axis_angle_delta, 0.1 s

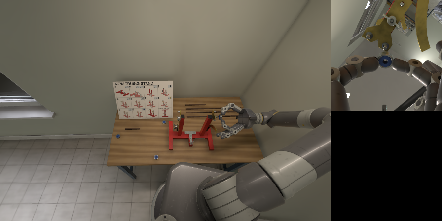R 457 -40 315, -20 98 0, -85 -17 -50, 21, tips 0 -26 159, 30 94 177, 0 19 161, -30 99 175. Base. Camera 9 171 981, 54 12 -83, 22 -98 0

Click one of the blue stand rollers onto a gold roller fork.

position: 0.3 0.1 -0.3; rotation: -0.69 -0.15 0.71 0.7; gripper: 0.7; thumb: 0.0 0.8 -0.4; index: 0.0 0.0 0.0; middle: 0.0 -1.3 -0.8; ring: 0.0 0.0 0.0
base: 0.0 0.0 0.0
